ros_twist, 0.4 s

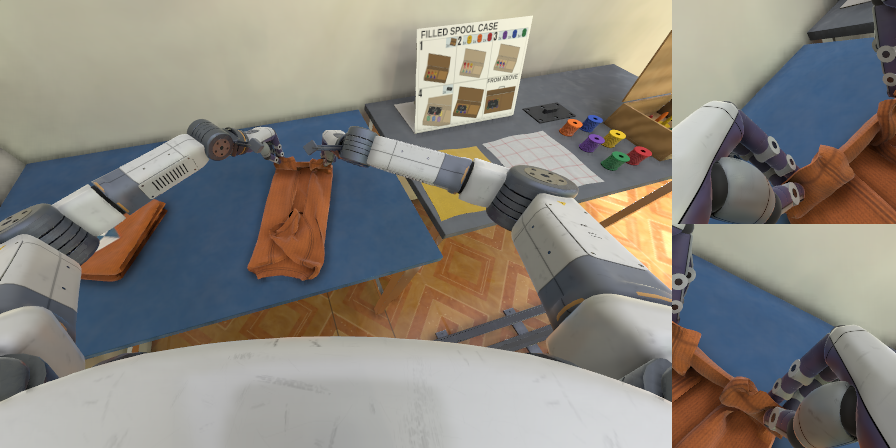R 667 33 73, 20 25 -95, 95 19 25, 0, tips 15 37 125, 21 51 126, 2 50 126, -13 46 122, -28 49 109. L 678 175 72, 16 -28 -95, -91 34 -25, 0, tips 16 -37 124, 21 -52 126, 5 -50 127, -12 -47 121, -28 -49 109. Base. Head 0 57. Camera 120 0 563, 54 0 -84, 0 -100 0

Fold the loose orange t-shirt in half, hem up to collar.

right_twist: {linear: {x: -0.073, y: 0.005, z: -0.002}, angular: {x: 0.03, y: -0.11, z: 0.01}}
right_gripper: {position: 0.000}
right_thumb: {thumb_x: 0.000, thumb_y: 0.000, thumb_z: 0.000}
right_index: {index_x: 0.000, index_y: 0.000, index_z: 0.000}
right_middle: {middle_x: 0.000, middle_y: 0.000, middle_z: 0.000}
right_ring: {ring_x: 0.000, ring_y: 0.000, ring_z: 0.000}
right_little: {little_x: 0.000, little_y: 0.000, little_z: 0.000}
left_twist: {linear: {x: -0.073, y: 0.007, z: 0.000}, angular: {x: -0.04, y: -0.11, z: -0.01}}
left_gripper: {position: 0.000}
left_thumb: {thumb_x: 0.000, thumb_y: 0.000, thumb_z: 0.000}
left_index: {index_x: 0.000, index_y: 0.000, index_z: 0.000}
left_middle: {middle_x: 0.000, middle_y: 0.000, middle_z: 0.000}
left_ring: {ring_x: 0.000, ring_y: 0.000, ring_z: 0.000}
left_little: {little_x: 0.000, little_y: 0.000, little_z: 0.000}
cmd_vel: {linear: {x: 0.000, y: 0.000}, angular: {z: 0.000}}
head: {pan: 0.00, tilt: 0.00}
